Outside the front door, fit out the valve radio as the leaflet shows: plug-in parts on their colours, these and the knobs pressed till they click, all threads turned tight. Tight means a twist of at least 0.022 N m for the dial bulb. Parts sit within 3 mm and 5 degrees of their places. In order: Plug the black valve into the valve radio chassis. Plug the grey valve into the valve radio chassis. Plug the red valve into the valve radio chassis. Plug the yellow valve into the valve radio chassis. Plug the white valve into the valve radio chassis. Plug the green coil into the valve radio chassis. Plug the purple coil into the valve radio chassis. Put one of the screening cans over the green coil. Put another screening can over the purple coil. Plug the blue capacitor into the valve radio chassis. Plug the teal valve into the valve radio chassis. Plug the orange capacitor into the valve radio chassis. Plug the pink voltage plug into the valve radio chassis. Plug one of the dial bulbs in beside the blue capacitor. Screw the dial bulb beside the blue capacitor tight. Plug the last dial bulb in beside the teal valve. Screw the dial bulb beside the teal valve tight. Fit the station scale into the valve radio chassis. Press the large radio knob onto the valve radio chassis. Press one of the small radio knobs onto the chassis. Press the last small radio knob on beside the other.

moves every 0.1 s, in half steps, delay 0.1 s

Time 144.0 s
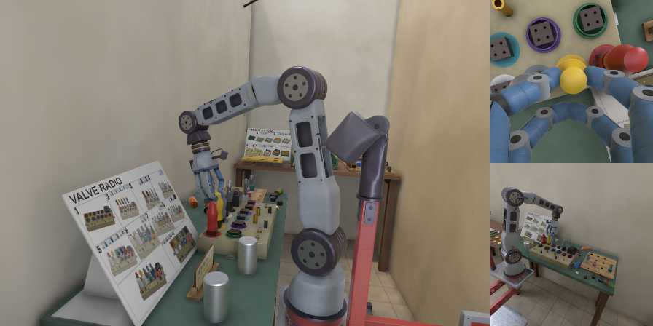C509 R478573494529595486459498409015t519486645i518518646m482502642r482493643e538487458

R503504496
R504506498
R502510499
R500512500
R500514500
hold
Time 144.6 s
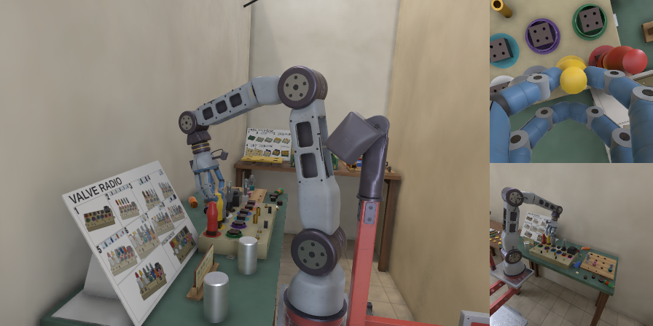C509 R478573494529595486460498409015t519486645i518518646m482502642r482493643e539487458

R500514500
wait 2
R499502498
R499492498501498502500
R501492497501488502500
R500494496501476502500t500536476i500449461m500461466r500541465
